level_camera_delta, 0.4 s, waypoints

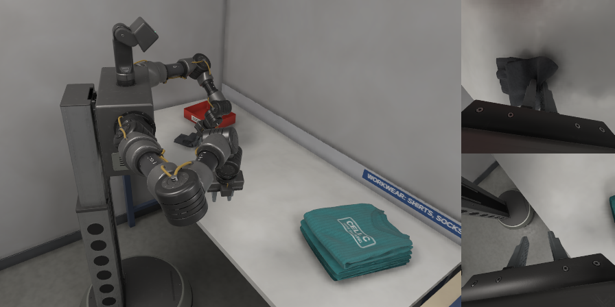R 14 775 955, -6 94 34, 98 0 18, 39. L -116 1025 1731, -38 87 33, 65 50 -57, 10. Base. Camera 1046, 3 53 84, 100 -6 0

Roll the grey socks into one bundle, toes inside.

R500500500 L498500502500500500499 B500500500
